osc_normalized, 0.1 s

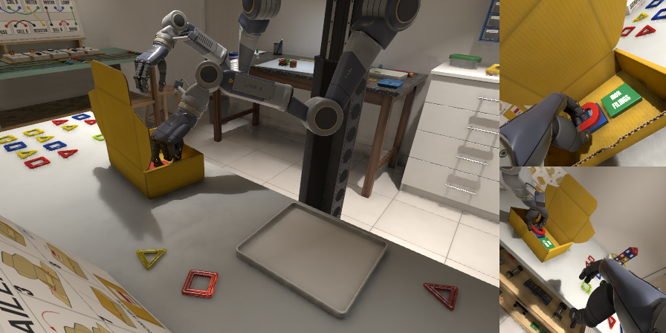R 405 -375 944, 16 4 -99, 95 26 17, 57, tips 15 11 124, 23 82 125, 6 83 125, -10 40 66, -21 39 59. L 550 -77 834, 2 0 -100, -100 7 -2, 14, tips 13 -33 124, 21 -63 125, 3 -61 124, -10 -43 56, -22 -42 51. Base. Camera 926 555 1209, -64 -60 -47, -70 72 3

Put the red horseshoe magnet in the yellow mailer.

[0.000, 0.000, 0.000, 0.000, 0.000, 0.000, -0.18, 0.000, 0.000, 0.000, 0.000, 0.000, 0.000, 0.000, 0.000, 0.000, 0.000, 0.000, 0.000, 0.000, 0.000, 0.000, 0.000, 0.000, 0.000, 0.000, 0.000, 0.000, 0.53, 0.003, 0.008, 0.000, 0.007, 0.000, 0.000, 0.006, -0.013, 0.002, 0.000, 0.007, 0.019, -0.001, 0.003, 0.009, 0.000, 0.000, 0.000]
